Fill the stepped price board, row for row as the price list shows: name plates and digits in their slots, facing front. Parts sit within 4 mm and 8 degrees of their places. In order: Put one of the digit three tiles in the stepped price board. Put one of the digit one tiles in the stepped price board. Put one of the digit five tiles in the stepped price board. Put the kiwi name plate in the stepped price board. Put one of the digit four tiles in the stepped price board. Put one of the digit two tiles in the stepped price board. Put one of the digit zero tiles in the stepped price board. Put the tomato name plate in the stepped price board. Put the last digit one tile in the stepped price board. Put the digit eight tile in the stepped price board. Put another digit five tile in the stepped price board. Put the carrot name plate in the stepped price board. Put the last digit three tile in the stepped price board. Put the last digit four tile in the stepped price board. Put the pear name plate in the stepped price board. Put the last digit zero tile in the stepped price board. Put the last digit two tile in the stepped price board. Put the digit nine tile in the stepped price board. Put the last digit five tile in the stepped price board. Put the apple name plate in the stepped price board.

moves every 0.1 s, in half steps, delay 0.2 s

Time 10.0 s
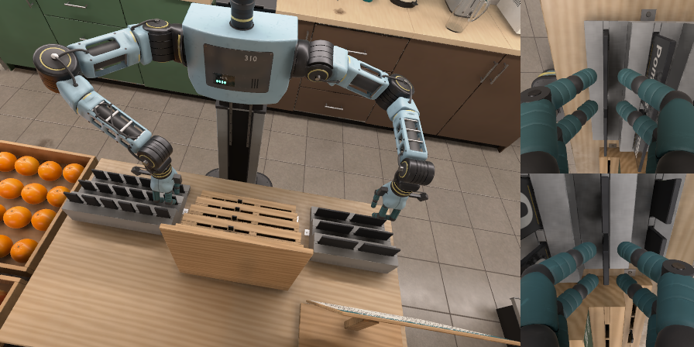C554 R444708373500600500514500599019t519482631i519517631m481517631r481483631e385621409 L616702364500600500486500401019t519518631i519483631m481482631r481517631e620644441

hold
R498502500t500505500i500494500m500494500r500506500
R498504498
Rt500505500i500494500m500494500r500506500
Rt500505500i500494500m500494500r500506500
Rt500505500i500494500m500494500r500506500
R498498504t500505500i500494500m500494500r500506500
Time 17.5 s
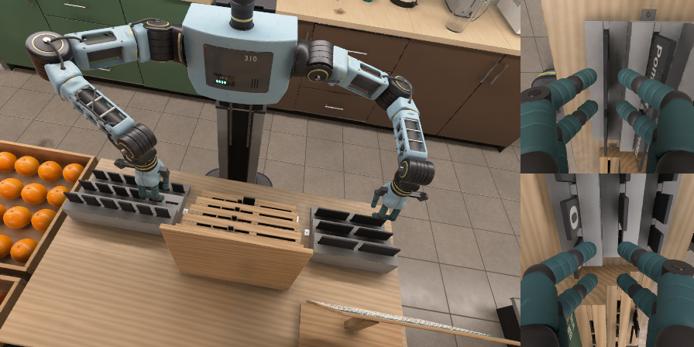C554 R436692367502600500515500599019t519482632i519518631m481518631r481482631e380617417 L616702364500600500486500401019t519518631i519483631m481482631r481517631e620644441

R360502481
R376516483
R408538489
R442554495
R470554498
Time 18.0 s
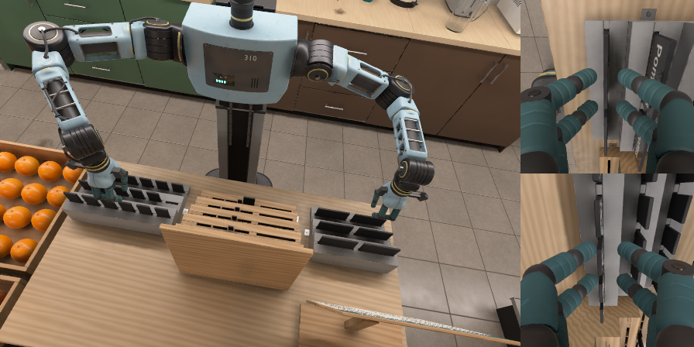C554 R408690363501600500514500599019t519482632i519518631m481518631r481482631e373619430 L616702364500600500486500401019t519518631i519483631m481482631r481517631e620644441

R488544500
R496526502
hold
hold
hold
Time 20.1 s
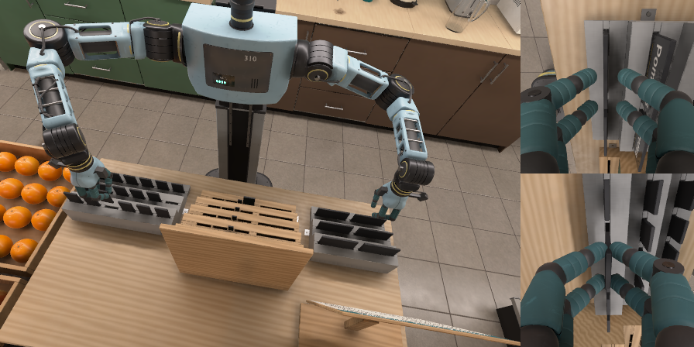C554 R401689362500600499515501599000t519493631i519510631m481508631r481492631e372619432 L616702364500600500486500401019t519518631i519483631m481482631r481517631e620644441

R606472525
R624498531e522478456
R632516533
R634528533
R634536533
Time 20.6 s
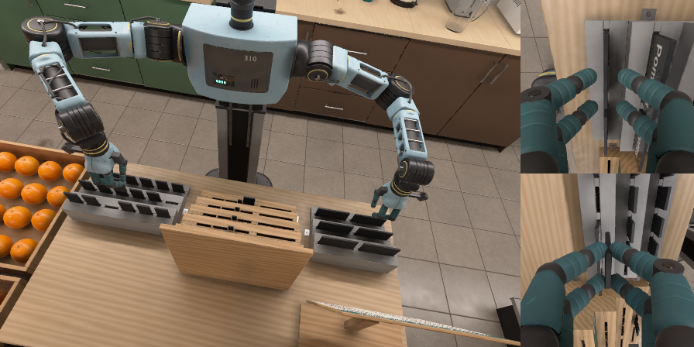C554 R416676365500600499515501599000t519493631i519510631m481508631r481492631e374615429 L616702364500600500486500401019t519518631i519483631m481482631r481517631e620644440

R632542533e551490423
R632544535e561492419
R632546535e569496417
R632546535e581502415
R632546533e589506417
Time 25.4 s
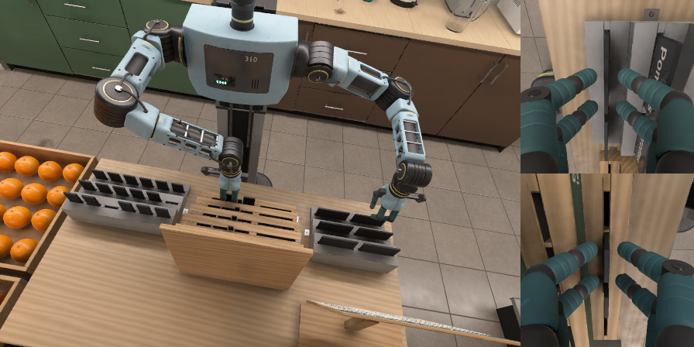C554 R493710379501600501512499599019t519483631i519518631m481517631r481483631e423624387 L616705364500600500486500401019t519518631i519483631m481482631r481517631e620645441

R374472525500502500500e388470545 L496526506
R360486527e375474561 L496524504
R354498528e377484573 L498522504
R356508530500502502500e383496583 L498520502
R366520527e397508585 L500516502
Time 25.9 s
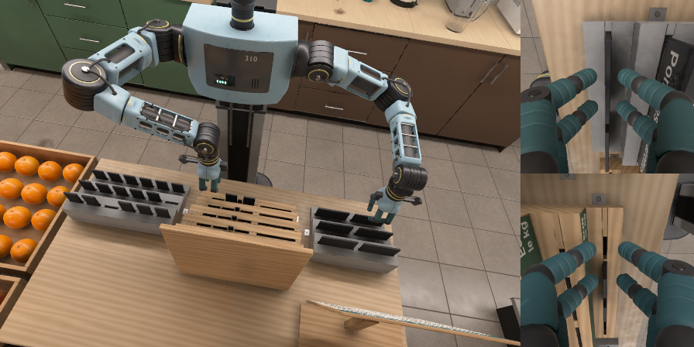C554 R475702383501600500513499599020t519482631i519518631m481517631r481482631e404618395 L616710365500600500486500401019t519518631i519483631m481483631r481517631e619646441

R382534527e411514581 L500516502
R414552521e443534557 L500512502
R446562515e470544530 L498510502
R474558506e486538510 L498508502
R488544502
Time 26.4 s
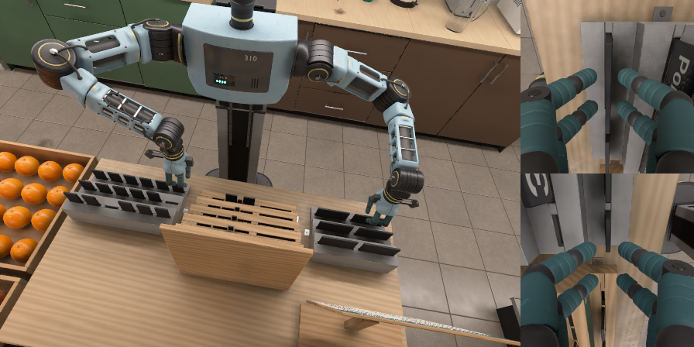C554 R450707388501600500514500599020t519482631i519518631m481517631r481482631e384619411 L616714365500600500486500401019t519518631i519483631m481483631r481517631e619647440

R496526502
hold
hold
R498502502
hold
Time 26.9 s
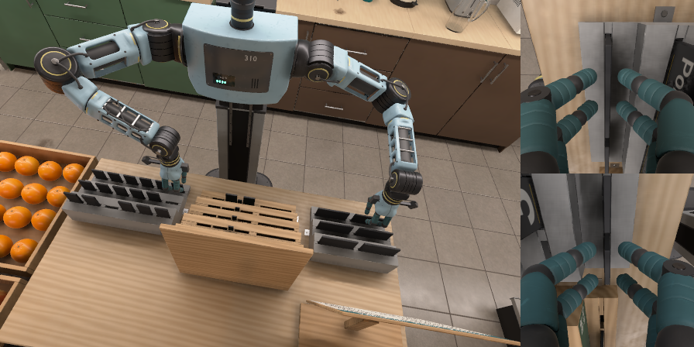C554 R447715388500600501513499599020t519482631i519518631m481517631r481482631e383625412 L616715365500600500486500401019t519518631i519483631m481483631r481517631e619647440

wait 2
R498502502t500506500i500494500m500495500r500505500 L500504502t500495500i500504501m500505500r500496501
R498502502498502500500 L500506500
Rt500506500i500494500m500495500r500505500 L500506500t500495500i500504500m500505500r500496500
R498502502t500506500i500494500m500495500r500505500 Lt500495500i500506500m500506500r500494500
Rt500506500i500494500m500495500r500505500 Lt500495500i500506500m500505500r500494500
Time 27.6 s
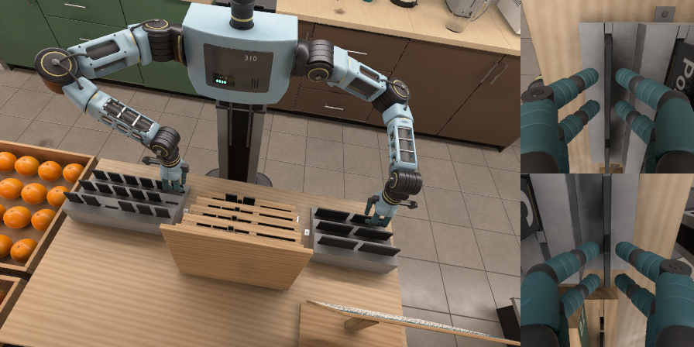C554 R447716388500600500514500599012t519486631i519514632m481515631r481485631e383625412 L616716365500600500486500401013t519514631i519485631m481486631r481515631e619648440

R498500502t500506500i500494500m500495500r500505500 L500496502t500495500i500505500m500505500r500495500
R500496502t500500499i500499499m500495500r500505500 L498486502t500499500i500506500m500501500r500494500
R500490502t500504498i500493497m500495498r500504498 L498472502t500497498i500506497m500506497r500495497
R498482502t500509495i500485493m500488494r500511494 L498446502t500492496i500513494m500514494r500488494
R498472502t500514494i500479490m500482490r500518490 L498422504t500487494i500518490m500520490r500482490
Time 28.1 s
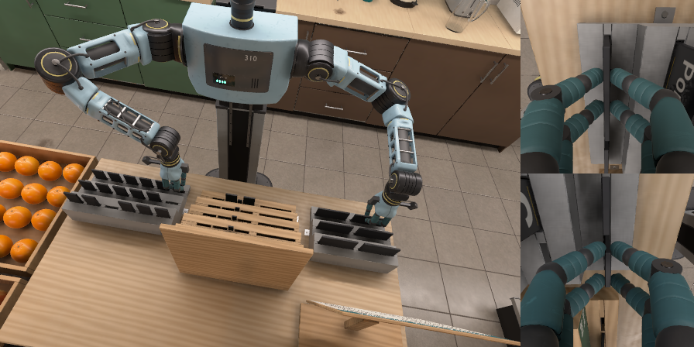C554 R447716388500600500514500599003t519491632i519510633m481510632r481490632e383625412 L616716364500600500486500401003t519509632i519490632m481490632r481510632e619648440

R500464504t500514493i500479489m500481490r500519490 L498398504t500487494i500519490m500520490
R504456502m500482490 L490384506i500518490m500519490r500482490
R512454500 L468390508
R526454498t500513494 L438408511502500502500
R544460498 L404438515
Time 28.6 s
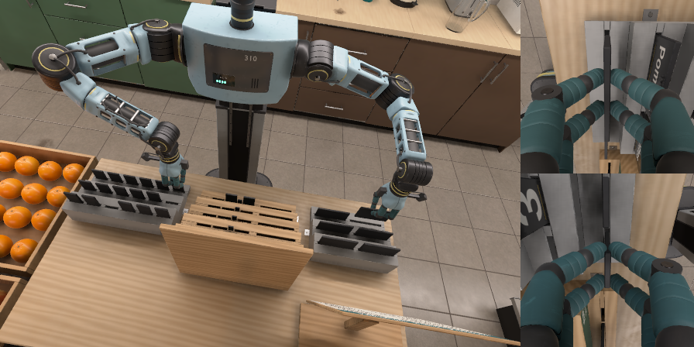C554 R447710388500600499514500599000t519492631i519509632m481508631r481491631e382623413 L616701364500600500486500401000t519508631i519492631m481492631r481508631e620644441

R558466495 L378464517
R568476493 L362488519500502504500
R574482493e561490443 L356502520
R572488493 L368512523500500504500e502474468
R568492493 L378516523502498504500e490524462
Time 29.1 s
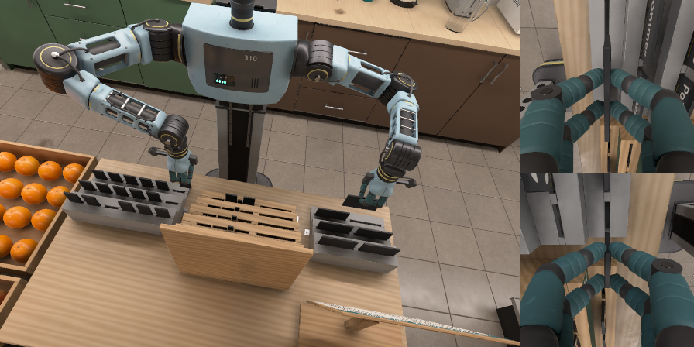C554 R456703387500600500514500599000t519492631i519509632m481508631r481491631e387620407 L598688367500600500486500401000t519508631i519492631m481492631r481508631e621640439

R564494493 L382520521502498506500e476572458
R566498495 L372522519e463596450
R566502493 L362526517e451598441
R562506493 L356528518500502504500e445586433
R554512495 L356530517e445568429
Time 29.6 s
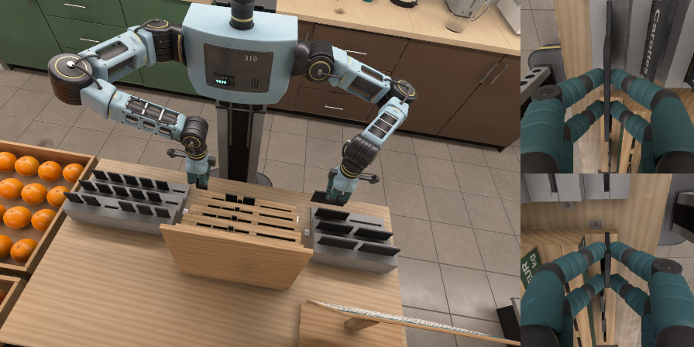C554 R470701385500600500514500599000t519492631i519509631m481508631r481491631e399619397 L573692371498600501487501401000t519508631i519492631m481492631r481508631e618645432

R546516498 L364534519e441560435
R536520498 L378540519e439558445
R524522500 L400544517498500504500
R514522502 L426544513
R506518502 L454540508
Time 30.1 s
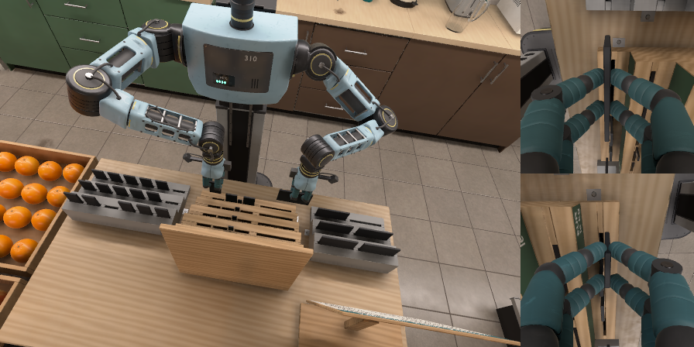C554 R481703384500600500514500599000t519492631i519509631m481508631r481491631e410621392 L546699374497600501486501401000t519508631i519492631m481492631r481508631e607660419

R502512502 L476530506500500502500
R500508502 L490518504
hold
L498502502
hold
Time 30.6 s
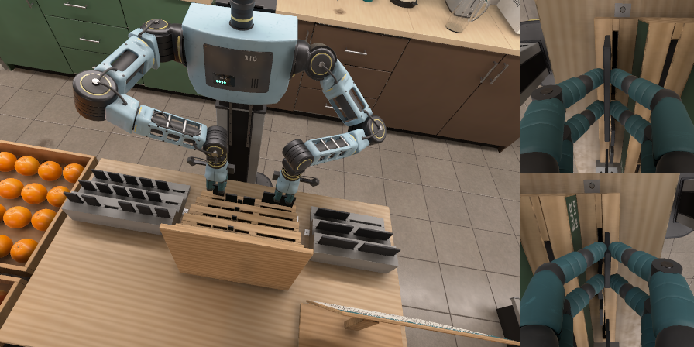C554 R483707383500600500514500599000t519492631i519509631m481508631r481491631e412624391 L536706376495600501486500401000t519508631i519492631m481492631r481508631e601666417

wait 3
R498500498 L498500498
R498500492500498500500 L498500494
R498502490502498500500 L496502490
R498502488 L496504488
R498504492 L496506490500502500500
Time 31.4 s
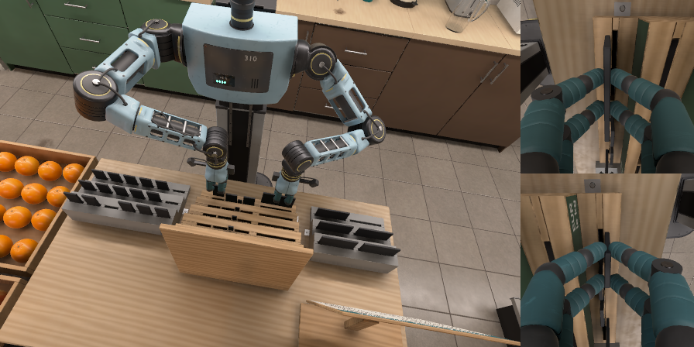C554 R483707383500600500514500599000t519492631i519509631m481508631r481491631e412624391 L536707375495600501486500401000t519508631i519492631m481492631r481508631e601666417

R498508494 L498508494
R498510498 L500510498
R498512500 L500512500
R500514500 L502512502
R500514502 L504510502
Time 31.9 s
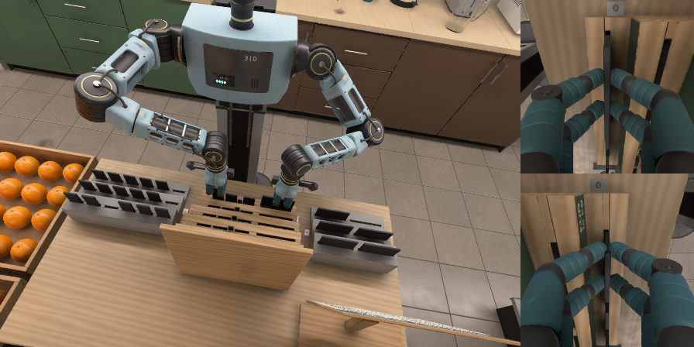C554 R482709381500600501514499599000t519492631i519509631m481508631r481491631e412625391 L535709373495600501485500401000t519508631i519492631m481492631r481508631e600666416

R500514502 L504508502
R498514502 L500508502500500496500
R498512502 L496510502500500494500
R498512502 L494510502498500492500
R498508502 L494512502498500492500
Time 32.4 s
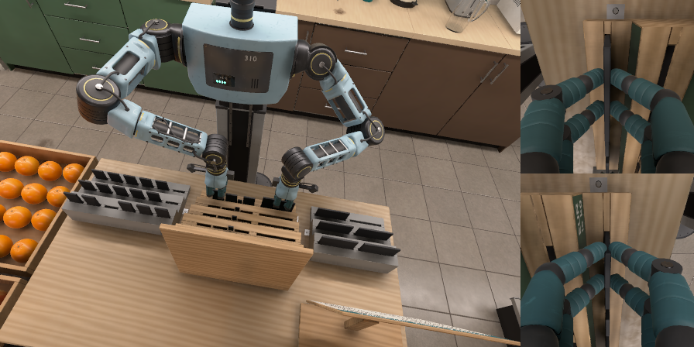C554 R482712381500600501514499599000t519492631i519509631m481508631r481491631e413627390 L536711373496600501485501401000t519508631i519492631m481492631r481508631e600667417

L494512502
L496512502
hold
hold
hold
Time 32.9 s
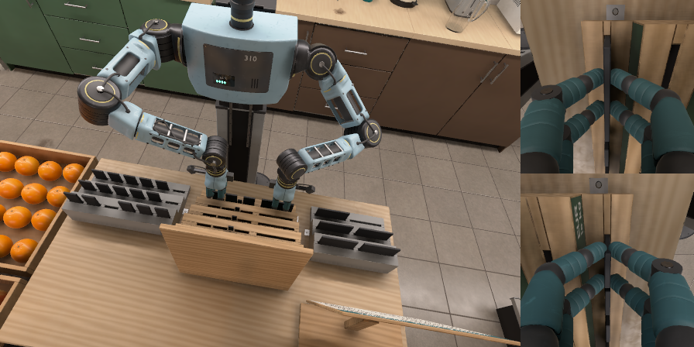C554 R482713381500600501513499599000t519492631i519509631m481508631r481491631e413627390 L535713373500600501485501401000t519508631i519492631m481492631r481508631e598668415

hold
R500502502t500507497i500488494m500490495r500511495 L500500502t500493497i500510495m500511495r500490496
R500504502t500501500i500499500m500499500r500501500 L500502502t500499500i500501500m500501500r500499500
R500502504t500498500i500502500m500502500r500498500 L500500504t500502500i500498500m500498500r500502500
R498494504t500496500i500504500m500503500r500496500 L498494504t500504500i500497500m500496500r500504500
R498486504t500491499i500508499m500508499r500491499 L498484504t500508499i500493499m500492499r500508499
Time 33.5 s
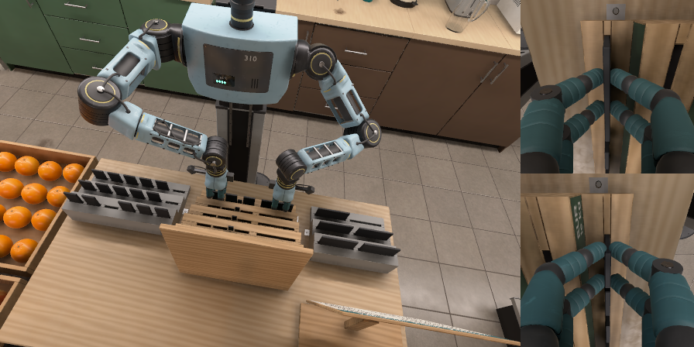C554 R482714381500600501513499599002t519492631i519510632m481509631r481491631e413628390 L535714373500600500485500401002t519508631i519490631m481491631r481509631e598668416

R498474502m500508500r500492500 L500472502t500508500i500493500m500492500
R494460502t500495500m500505500r500495500 L510452498t500505500i500495500m500495500r500505500
R484446500i500502499e480466508 L524438490e520464482
R456442498i500501500e456460518 L552434473e536448488
R428446497i500499500 L580438459
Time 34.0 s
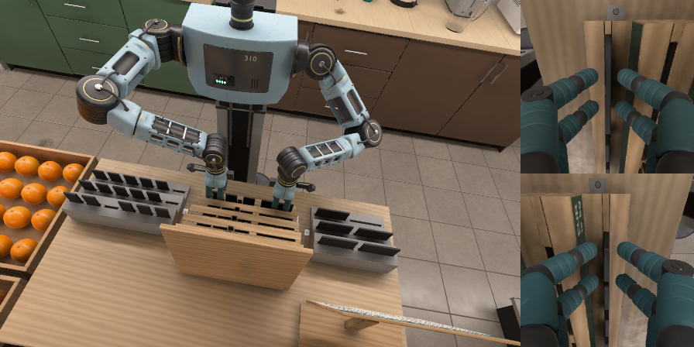C554 R482710381500600501514499599019t519483631i519518631m481517631r481482631e412626391 L536711373500600500485500401018t519517631i519483631m481483631r481517631e599667415

R402456495 L603448447
R386466493 L615456441
R378474491 L621464437500498498500
R374480491 L623468437
R372486493e413490585 L625470435
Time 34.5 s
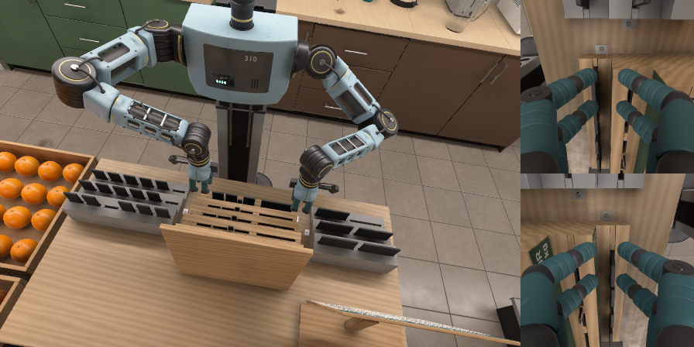C554 R468700380501600500513500599019t519482631i519517631m481517631r481482631e398619398 L551699365500600501485501401019t519518631i519483631m481483631r481518631e607656415

R370488493 L625472437
R370488491 L625472437
R370490491 L625474437
R374496491 L625474437
R378506493 L625478437
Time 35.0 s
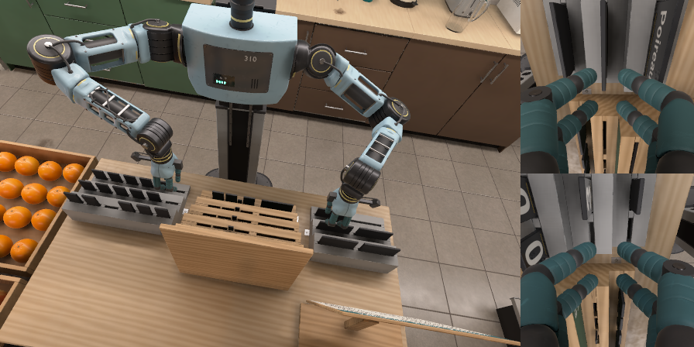C554 R443697378501600500513500599019t519482631i519517631m481517631r481482631e380618416 L576693351500600501486501401019t519518631i519483631m481483631r481518631e612648418

R394520495 L619484439498500498500
R412532495500502502500 L611492443
R442544499 L595504451
R468550498 L576516461
R486546500e502504492 L552524475
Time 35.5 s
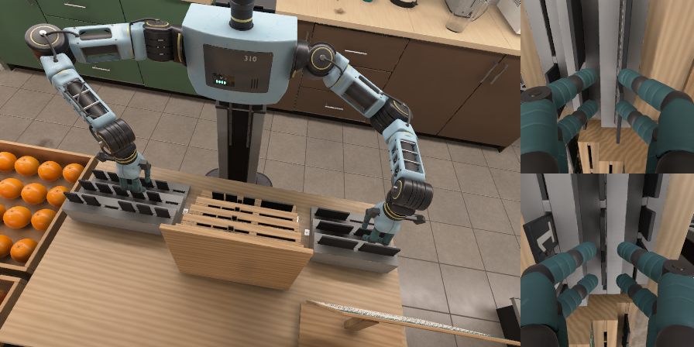C554 R421699376501600501514499599019t519482631i519517631m481517631r481482631e372622432 L600689338499600501486501401019t519518631i519483631m481483631r481518631e611645413

R496536502e504500488 L530526488
L514518496
R500510504 L504510500
hold
hold
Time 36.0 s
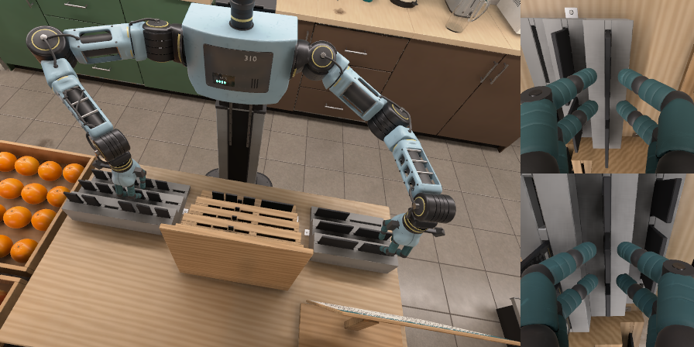C554 R417707376500600501514499599019t519482631i519517631m481517631r481482631e372623431 L611693332500600501486501401019t519518631i519483631m481483631r481518631e608645409

hold
hold
hold
hold
hold
R498502502t500505500i500495500m500495500r500504500
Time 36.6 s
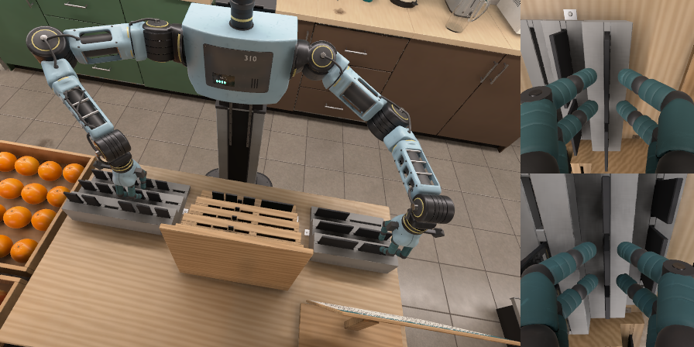C554 R417708376500600500514500599019t519482631i519517631m481517631r481482631e372623431 L611694332501600500486500401019t519518631i519483631m481483631r481518631e608646409

R498506502498498500500
Rt500505500i500495500m500495500r500504500
Rt500505500i500495500m500495500r500504500
Rt500505500i500495500m500495500r500504500
R500498502t500505500i500495500m500495500r500504500
R500488502t500501500i500499500m500495500r500504500
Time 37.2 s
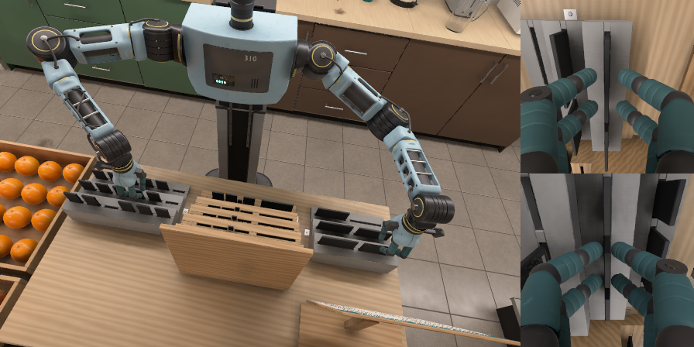C554 R416708376500600500513500599005t519489631i519511631m481511631r481487631e372624431 L611694332501600500486500401019t519518631i519483631m481483631r481518631e608646409

R500472502t500501500i500499500m500499500r500501500
R500446502t500506497i500491496m500493496r500507497
R500420502t500511495i500484492m500486492r500514493
R502398504t500514493i500479489m500481489r500519490
R508386506t500513494m500482491
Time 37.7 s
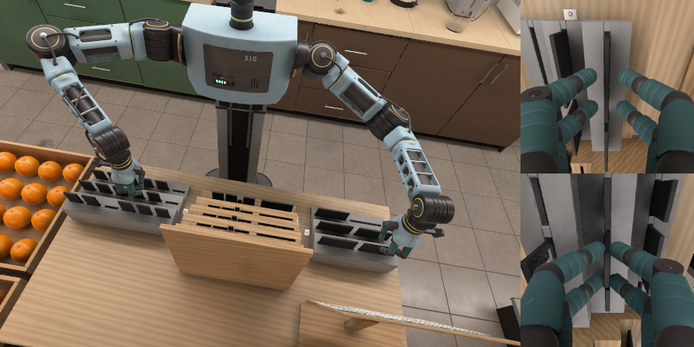C554 R417703376500600500513500599002t519491631i519509631m481508631r481490631e371623433 L611694332501600500486500401019t519518631i519483631m481483631r481518631e608646409

R534392516
R562408525i500481490
R596434533e520460456
R620458537e533458430
R636480535e549456407
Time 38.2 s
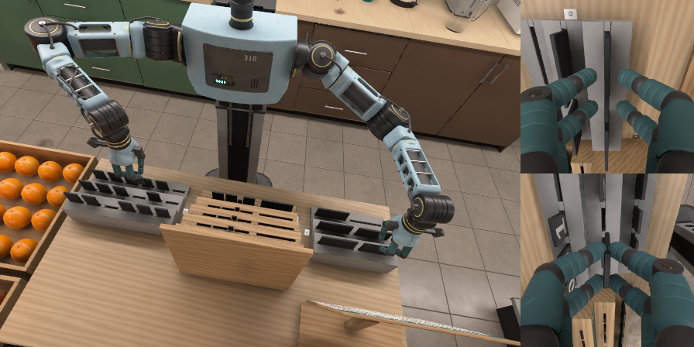C554 R423683378500600499513501599000t519492631i519509631m481507630r481491630e371619435 L611694332501600500486500401019t519518631i519483631m481483631r481518631e608646409

R644494530e563460393
R648506522e581466383
R648514514e599472381
R648518504
R648520494
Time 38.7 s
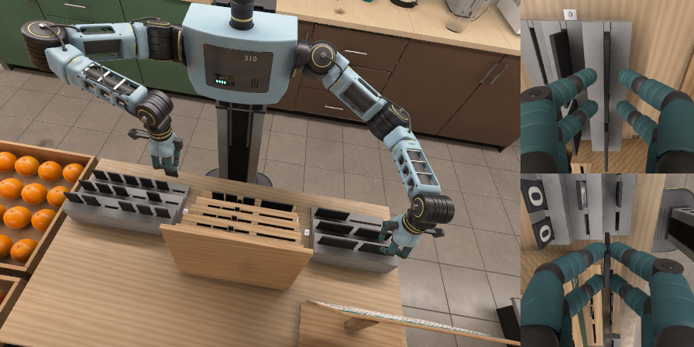C554 R450680383499600499513501599000t519492631i519509631m481507630r481491630e380611418 L611694332501600500486500401019t519518631i519483631m481483631r481518631e608646408

R648520484
R648522474e637508417
R644524464e639514431
R640526455e637520445
R631530449
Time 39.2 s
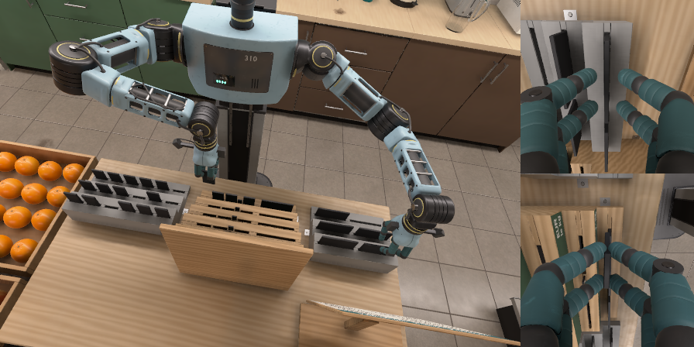C554 R479684380499600500513500599000t519492631i519509631m481507630r481491630e404609396 L611694332501600500486500401019t519518631i519483631m481483631r481518631e608645409

R619534447
R598538453
R574542461
R548540473
R528536486
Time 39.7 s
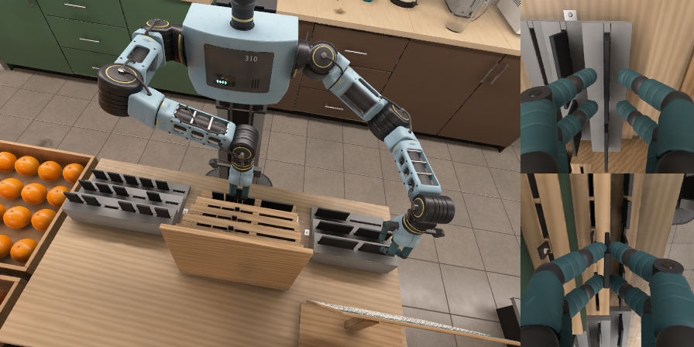C554 R503690369499600501513499599000t519492631i519509631m481507630r481491630e429615387 L612694332501600500486500401019t519518631i519483631m481483631r481518631e608645409

R512524494
hold
hold
hold
hold
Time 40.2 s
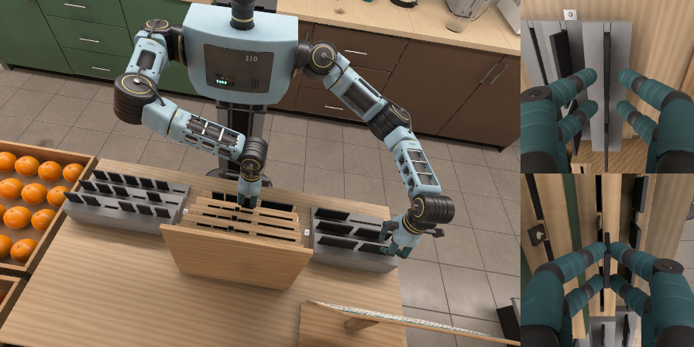C554 R508696366500600500513500599000t519492631i519509631m481507630r481491630e436620386 L611694332501600500486500401019t519518631i519483631m481483631r481518631e608645409

R498500500
R498500494
R496502490
R496504488
R496506492500498502500
R496508496
